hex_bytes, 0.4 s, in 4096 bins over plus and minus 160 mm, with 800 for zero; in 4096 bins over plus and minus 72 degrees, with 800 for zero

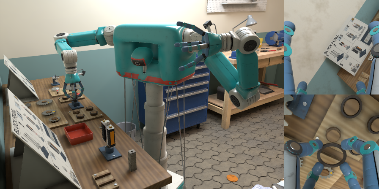R -382 422 1191, 0 100 -1, 26 -1 -97, 42, tips 0 -27 123, 28 0 123, 0 28 123, -28 0 123. L 126 112 770, -100 7 -2, -2 5 100, 126, tips 0 73 123, 73 0 123, 0 -73 123, -73 0 123. Base. Camera 1397, -1 34 94, 100 2 0

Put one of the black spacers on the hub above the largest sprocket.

7F24E64C07F4806707C94800800800800800800800800800800800800800800800800800800000800800800800800800800800800800800800800800800
